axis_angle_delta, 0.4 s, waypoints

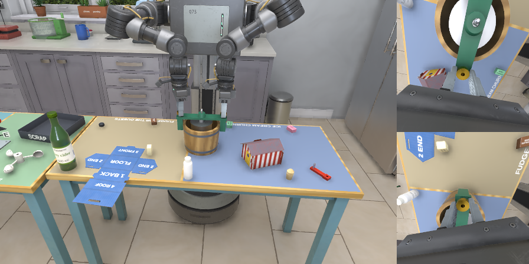R 447 -78 182, 0 0 -100, -93 -36 0, 28. L 436 113 182, 0 0 -100, -100 -5 0, 28. Base. Camera 1457 125 702, -85 -10 -52, -12 99 1

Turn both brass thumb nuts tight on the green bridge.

right position: 0.0 0.0 0.0; rotation: 0.00 0.01 -1.00 53.3; gripper: 2.7
left position: 0.0 0.1 0.0; rotation: 0.01 0.00 -1.00 53.4; gripper: 2.6
base: 0.0 0.0 0.0
